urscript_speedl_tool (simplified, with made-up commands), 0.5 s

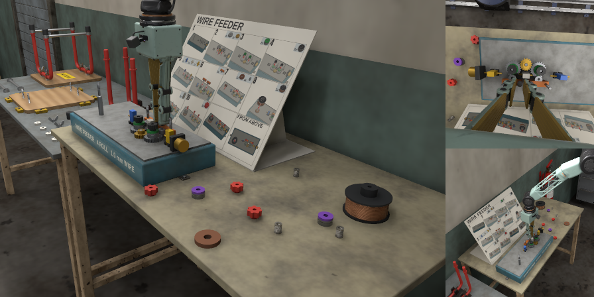R -163 361 1113, 0 100 0, -54 0 84, 21. Base. Camera 1308, 0 38 92, 100 -1 0

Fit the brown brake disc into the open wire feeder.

speedl(in_tool([0.000, -0.001, -0.015, 0.00, 0.00, 0.00]), a=5)
rq_move(225)
set_base([0.000, 0.000, 0.000])
